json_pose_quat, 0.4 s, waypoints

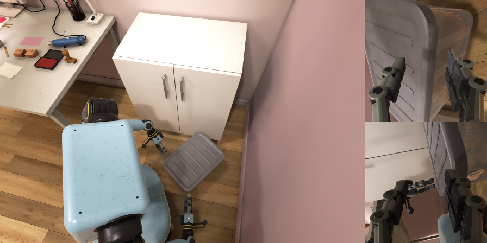R 347 -65 283, 36 92 -14, -15 -9 -98, 48. L 298 256 262, 26 -63 -74, -29 68 -68, 52. Camera 292 -246 1466, 14 49 -86, 94 -33 -4
{"right": {"position": [0.347, -0.065, 0.283], "rotation": [0.651, -0.733, 0.179, -0.086], "gripper": 0.048}, "left": {"position": [0.298, 0.256, 0.262], "rotation": [0.068, -0.184, 0.914, -0.356], "gripper": 0.052}}

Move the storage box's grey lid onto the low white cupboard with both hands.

{"right": {"rotation": [0.649, -0.734, 0.180, -0.086]}, "left": {"position": [0.314, 0.228, 0.222], "rotation": [0.071, -0.183, 0.913, -0.358]}}
